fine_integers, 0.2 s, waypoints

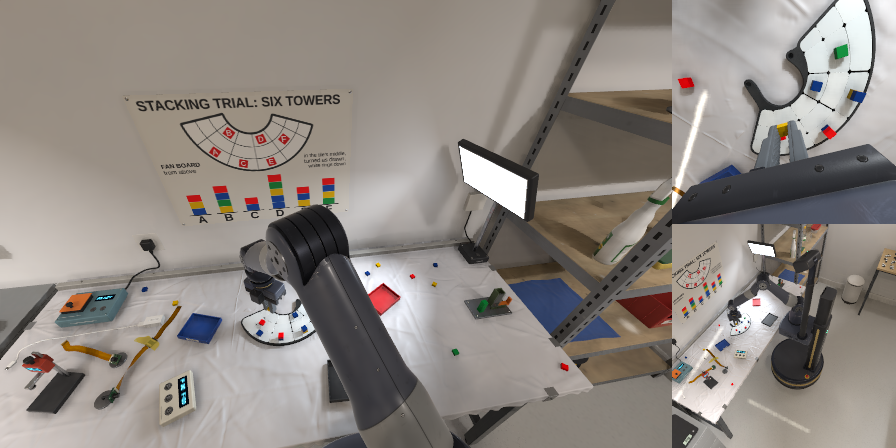R 523 278 64, 0 1 -100, -56 -83 -1, 14. Base. Head -8 38. Camera 27 143 758, 78 -11 -62, -14 -99 0
52314,27839,6386,-29940,9220,-39,1370,0,0,0,-1383,6621

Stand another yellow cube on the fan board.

52272,27845,4992,-29992,9094,-30,0,3,-3,-1,-1383,6623
